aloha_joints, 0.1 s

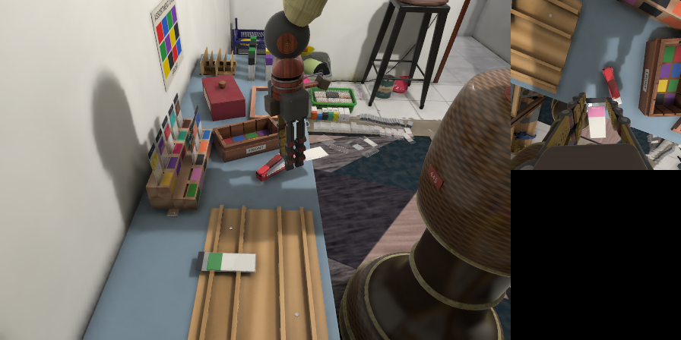R joints 7 27 32 97 -4 28 -26, 526 -67 80, -9 -2 -100, 39 -92 -1, 41. Torso joints 262. Camera 611 536 553, -1 -76 -65, -100 1 0
[0.119, 0.475, 0.559, 1.698, -0.066, 0.489, -0.458, 0.31, 0.262]

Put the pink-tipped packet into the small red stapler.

[0.215, 0.458, 0.573, 1.727, -0.115, 0.448, -0.679, 0.30, 0.262]
